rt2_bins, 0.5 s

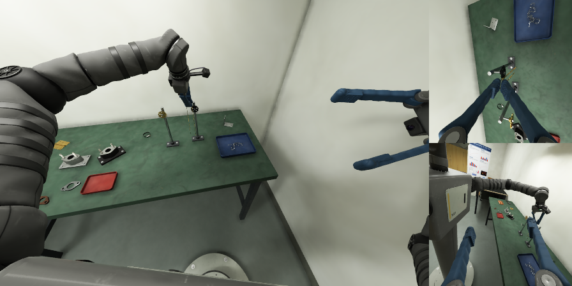R 329 -227 1261, -1 98 -22, 90 11 43, 124. L 677 179 1090, 39 2 -92, -92 -3 -39, 1. Camera 101 7 1429, 70 6 -71, 9 -100 0

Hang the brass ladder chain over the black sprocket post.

0 128 128 128 128 128 128 0 130 119 129 128 128 128 255
